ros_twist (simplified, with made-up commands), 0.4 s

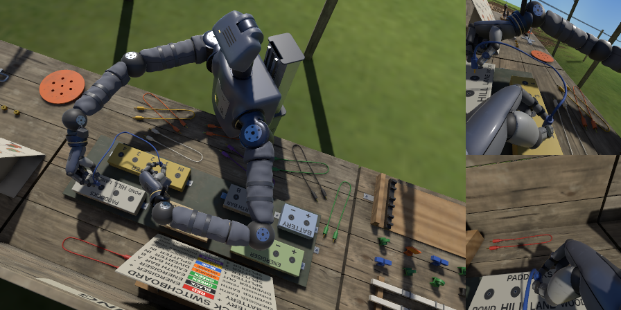R 649 156 113, -36 56 -75, 87 50 -4, 3, tips 17 33 124, 16 57 125, 6 45 63, -10 43 56, -22 42 51. L 419 168 108, -53 -66 -54, -77 64 -3, 2, tips 15 -35 124, 16 -59 126, 6 -45 63, -10 -43 56, -22 -42 51. Base. Camera 393 614 1081, -23 -37 -90, -93 36 9

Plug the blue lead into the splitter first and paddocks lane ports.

right_twist: {linear: {x: -0.003, y: 0.004, z: -0.013}, angular: {x: 0.00, y: 0.00, z: 0.00}}
right_gripper: {position: 0.000}
right_thumb: {thumb_x: 0.000, thumb_y: 0.000, thumb_z: 0.000}
right_index: {index_x: 0.000, index_y: 0.000, index_z: 0.000}
right_middle: {middle_x: 0.000, middle_y: 0.000, middle_z: 0.000}
right_ring: {ring_x: 0.000, ring_y: 0.000, ring_z: 0.000}
right_little: {little_x: 0.000, little_y: 0.000, little_z: 0.000}
left_twist: {linear: {x: -0.004, y: 0.004, z: -0.009}, angular: {x: 0.00, y: 0.00, z: -0.01}}
left_gripper: {position: 0.000}
left_thumb: {thumb_x: 0.000, thumb_y: 0.000, thumb_z: 0.000}
left_index: {index_x: 0.000, index_y: 0.000, index_z: 0.000}
left_middle: {middle_x: 0.000, middle_y: 0.000, middle_z: 0.000}
left_ring: {ring_x: 0.000, ring_y: 0.000, ring_z: 0.000}
left_little: {little_x: 0.000, little_y: 0.000, little_z: 0.000}
cmd_vel: {linear: {x: 0.000, y: 0.000}, angular: {z: 0.000}}
